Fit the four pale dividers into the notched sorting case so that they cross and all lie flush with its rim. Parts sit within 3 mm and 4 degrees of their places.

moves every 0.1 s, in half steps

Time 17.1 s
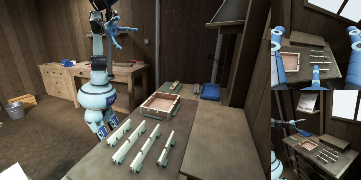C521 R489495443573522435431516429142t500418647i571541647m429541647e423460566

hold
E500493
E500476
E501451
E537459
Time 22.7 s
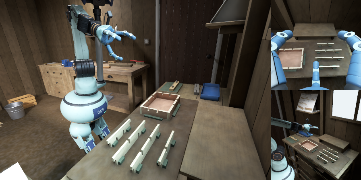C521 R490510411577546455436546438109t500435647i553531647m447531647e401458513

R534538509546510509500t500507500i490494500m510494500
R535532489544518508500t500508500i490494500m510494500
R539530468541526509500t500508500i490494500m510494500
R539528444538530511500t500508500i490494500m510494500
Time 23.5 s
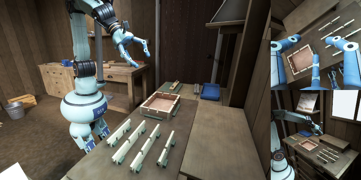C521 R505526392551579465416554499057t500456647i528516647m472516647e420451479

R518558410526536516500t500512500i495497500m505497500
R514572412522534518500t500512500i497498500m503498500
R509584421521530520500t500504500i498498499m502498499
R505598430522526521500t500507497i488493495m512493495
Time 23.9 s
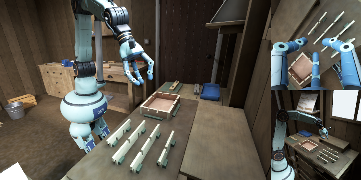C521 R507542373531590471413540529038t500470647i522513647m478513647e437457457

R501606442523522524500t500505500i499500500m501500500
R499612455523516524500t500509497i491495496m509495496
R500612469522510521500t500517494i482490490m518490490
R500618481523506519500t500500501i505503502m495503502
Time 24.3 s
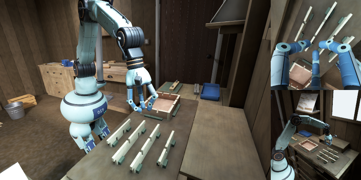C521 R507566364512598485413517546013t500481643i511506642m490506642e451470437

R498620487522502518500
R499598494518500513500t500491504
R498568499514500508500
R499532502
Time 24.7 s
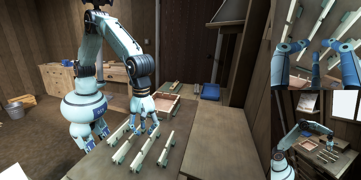C521 R506588362501600500412501548033t500475646i521512647m479512647e460484425

R499508502
hold
R500500500
R502504497t500505500i495497500m505497500
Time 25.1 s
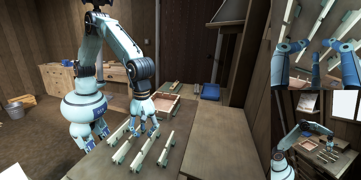C521 R506589363501600500412501548034t500475647i522513647m478513647e460484424

R510522492
R517538487499502502500t500505500i495497500m505497500
R513544490t500505500i495497500m505497500
R508538495t500505500i495497500m505497500
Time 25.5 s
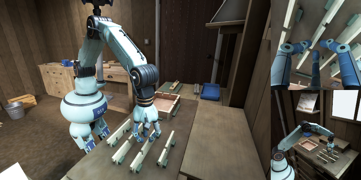C521 R509596361500600500413500549021t500481647i516509647m484509647e463489422

R501530498t500505500i495497500m505497500
R500522500t500505500i495497500m505497500
R500512500t500500499i495497500m505497500
Rt500499499i500499499m505496499
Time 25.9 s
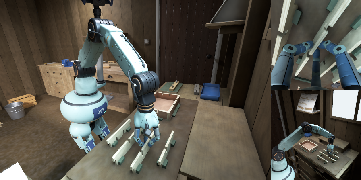C521 R509601361500600500413500549011t500485647i511507648m489507648e464492420

R500502500m506496499
Rm506496499
Rt500506498i491495496m508494495
Rt500518491i477487485m520487483
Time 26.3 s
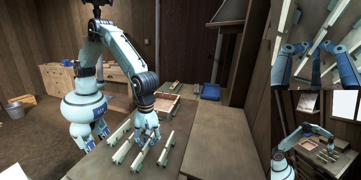C521 R509601361500600500413500549008t500483646i510506646m495505647e464492420

Rt500527483i468481473m529481470
Rt500529481i468481470m531480468
hold
hold
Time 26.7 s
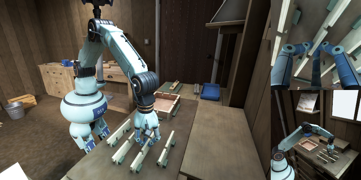C521 R509601361500600500413500549002t500486645i506505644m496504645e464492420

R503494499
R503486499
R501466498
R500444500
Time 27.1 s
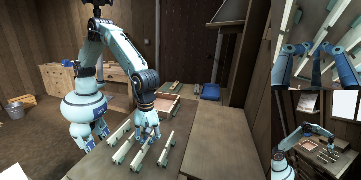C521 R509597360500600500413500549002t500486645i506505644m496504645e464490421

R501414503
R500396507498494496500
R504410524484478488500
R508432545469460481500
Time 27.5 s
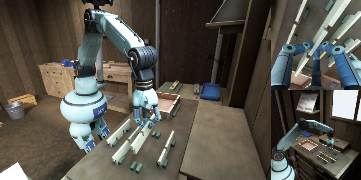C521 R510578362505600494409506542002t500486645i506505644m496504645e458479429

R512460561463448480500t500527483
R512478564462442481500
R515488563462440486500
R515490568463438491500
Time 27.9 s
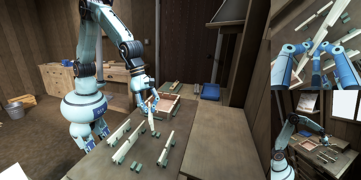C521 R513572375526593473403525496002t500486645i506505644m496504645e449464446

R515492570466438498500
R517494572466438502500
R520496574470436507500
R519496575474436515500
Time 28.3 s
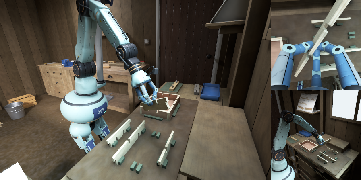C521 R517570391539585466417517447002t500486645i506505644m496504645e444459456

R519498575477436519500
R520502574477436519500
R522502575478436517500
R521504576477434519500
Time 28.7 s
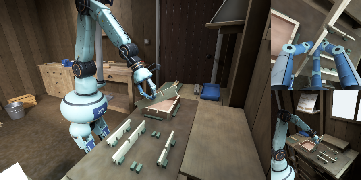C521 R521570407544585470452494413002t500486645i506505644m496504645e441457462

R520506574478436517500
R522508575478436517500
R522512575481436519500
R522512575484436523500
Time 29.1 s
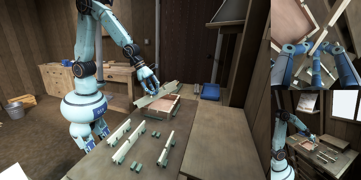C521 R525572423545587477500475403002t500486645i506505644m496504645e441456465

R521514572488436528500
R521518569490438531500
R523520566495438535500
R521522565497438538500
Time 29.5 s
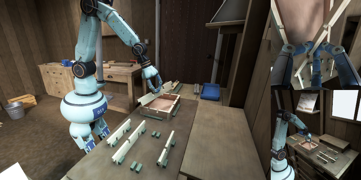C521 R529576439532594489551473418002t500486645i506505644m496504645e448459466

R522526560501442540500
R521530558505444541500
R516528543505456534500
R510524530506470525500
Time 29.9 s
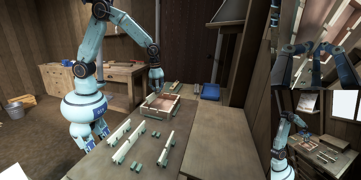C521 R533582451506600498584494446002t500486645i506505644m496504645e462465466

R504516517503484514500
hold
hold
hold
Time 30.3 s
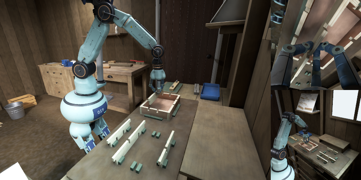C521 R533584453500600500588500452002t500486645i506505644m496504645e465468466

R500508500502502501500
R499516502501504503500
R499520502501502503500
R499520502
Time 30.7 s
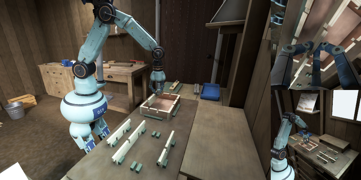C521 R533587454498600500587502451002t500486645i506505644m496504645e467469465

R500520500
R500520500
R500518500
R500514500
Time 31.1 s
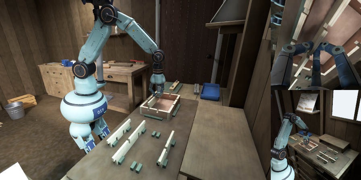C521 R533591454498600500587502451002t500486645i506505644m496504645e469471465

R502508501
R502506504
R501506503
R500508500501500498500
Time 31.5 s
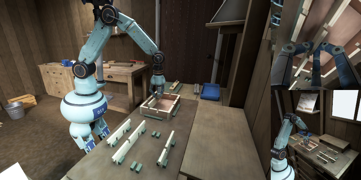C521 R533593454498600500587502451002t500486645i506505644m496504645e470471465

R499510497
R499510497503500499500
R498506499
hold
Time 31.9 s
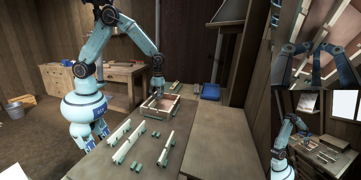C521 R533595454499600502587502451002t500486645i506505644m496504645e471472464

R500500500
hold
R500502500
R500512500
R500524500
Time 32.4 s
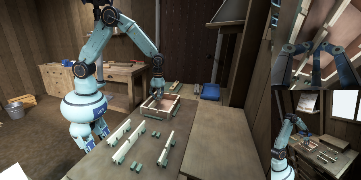C521 R533597454499600502587502451002t500486645i506504644m496504645e472473464

R500522500
R500514500
hold
hold
Rt500521488i476485480m524484478
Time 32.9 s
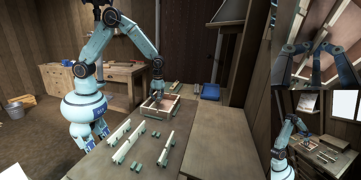C521 R533599454499600502587502451002t500486645i506505644m496504645e473474464

R500498500t500507497i491494495m509494494
R500496500t500499500i501500500m499500500
R500488500t500497500i502501500m498501500
R500464500t500496499i504502499m496502499
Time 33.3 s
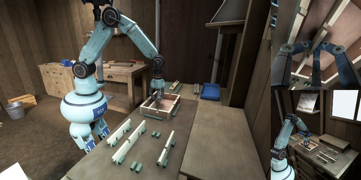C521 R533597454499600502587502451008t500482646i508506645m493506646e473474464

R500436500t500489500i512506501m486507500
R498408492498500492500t500489500i512506501m485507500
R496396479494500482500t500495501i510505502m489505501
R493412454488500467500t500501501
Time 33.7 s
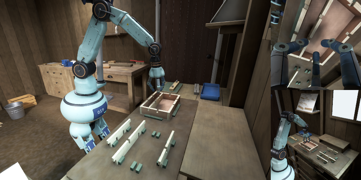C521 R533578450509600499587491451033t500473646i520512646m480512646e461465466

R491438426481500451500m498501501
R489460407478502449500t500502500
R492474394474502454500
R494486388474502470500
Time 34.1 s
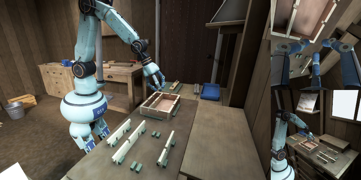C521 R532569429543589483577454455033t500475647i521512647m479513647e444457466

R494494384477504484500
R496500380483504494500
R496506377486504501500
R494514376486504503500
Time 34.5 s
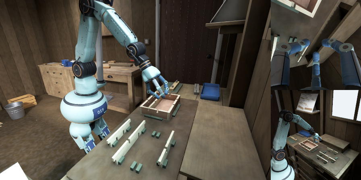C521 R531569403546584471574446459033t500475647i521512647m479513647e447459459

R494520376488504504500
R496530377492504509500
R495538382499504516500
R498546388512502526500
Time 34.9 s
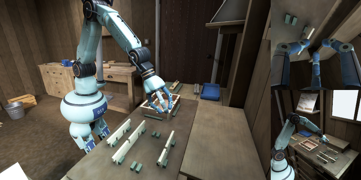C521 R530576378537588469578453459033t500475647i521512647m479513647e455467447

R500552394523500535500
R500556404530502539500
R501554418532502539500i501500500
R500552439531500533500
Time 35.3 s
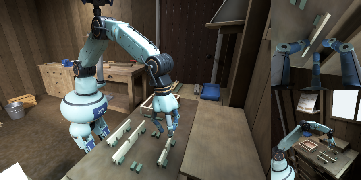C521 R530588358509599491587488452034t500475647i521512647m479513647e468489426

R502548459525500525500
R501532479514500516500
hold
hold
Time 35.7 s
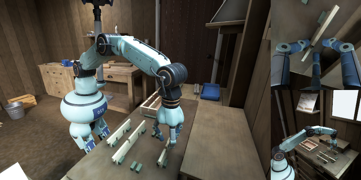C521 R529594355499600500587501451034t500475647i522512647m479513647e473507417

hold
R503518502t500502500i498499500m502498500
R504534505t500505500i495498500m504497500
R501534506t500505500m504497500
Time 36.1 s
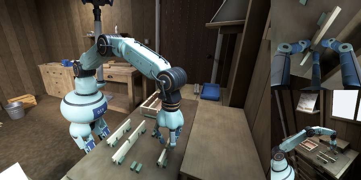C521 R530598355500600500587500451028t500478647i519511647m481511647e474508417

R499522502t500505500i495497500m505497500
R499512502t500505500i495497500m505497500
Rt500505500i495497500m505497500
Rt500505500i495497500m505497500
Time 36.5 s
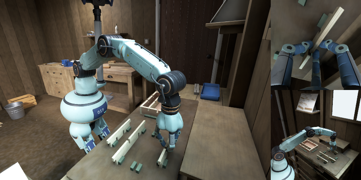C521 R530600356500600500587500451015t500484647i514508647m486508647e474509417

Rt500505500i495497500m505497500
Rt500500499i499499500m506497500
Rt500499499m506496499
Rm506495499
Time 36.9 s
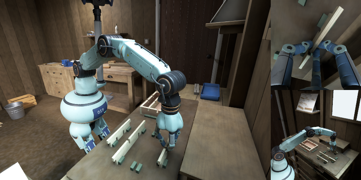C521 R530600356500600500587500451011t500483647i512507647m491506648e474509417

Rt500506498i492495496m508494495
Rt500518491i479488486m520487484
Rt500528483i469482473m530481471
Rt500530480i469481470m531480469
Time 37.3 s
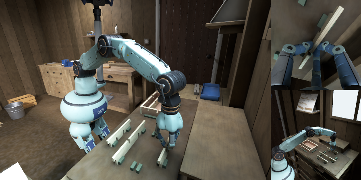C521 R530600356500600500587500451003t500486646i506505644m496505645e474509417

Rt500529481i470482472
Rm530480469
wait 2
R500496500
R500488500
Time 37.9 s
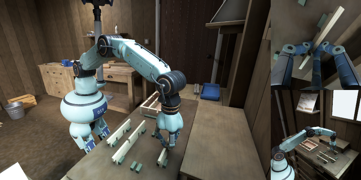C521 R530600356500600500587500451003t500486646i506505644m496505645e474509417

R500468500
R500444500
R500414504498498496500
R500402512493494493500
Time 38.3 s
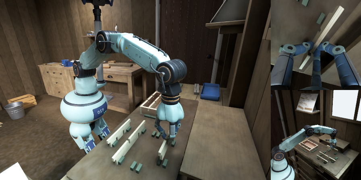C521 R530588356501600499588499452003t500486646i506505644m496505645e472502419

R504424535483486485500
R507458558472478476500
R508476578466470472500
R509486592464464471500
